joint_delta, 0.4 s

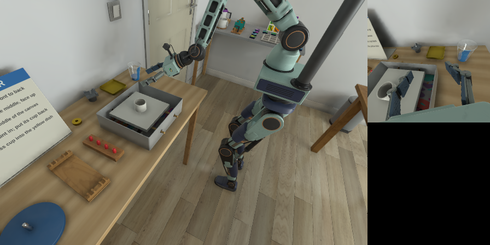R joints -13 49 28 115 -149 45 -36, 596 336 139, 78 28 -56, 36 -93 3, 100. Torso joints 408. Base. Camera 107 1002 641, 26 -66 -70, -89 -44 9

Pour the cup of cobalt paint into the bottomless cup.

R534540467491493623576500 B500500500
